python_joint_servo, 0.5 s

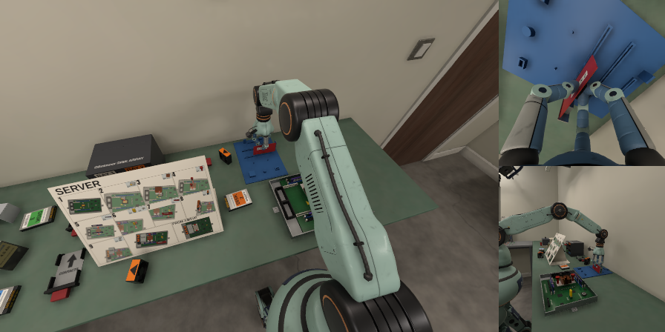R joints 3 55 59 0 66 -4, 621 -39 53, -11 0 -99, 99 0 -11, 2, tips 0 -12 145, 4 6 145, -5 6 143. Torso joints 300. Base. Camera 43 190 695, 59 -17 -79, -27 -96 0
arm.servo_j([0.060, 0.966, 1.024, 0.002, 1.150, -0.063])
arm.gripper.move(0.002)
arm.move_thumb(0.000, -0.012, 0.145)
arm.move_index(0.004, 0.006, 0.145)
arm.move_middle(-0.005, 0.006, 0.143)
torso.move(0.300)
base.move(0.000, 0.000, 0.000)

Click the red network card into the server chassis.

arm.servo_j([0.060, 0.960, 1.023, 0.001, 1.159, -0.063])
arm.gripper.move(0.047)
arm.move_thumb(0.000, 0.022, 0.118)
arm.move_index(-0.034, -0.019, 0.098)
arm.move_middle(0.030, -0.018, 0.101)
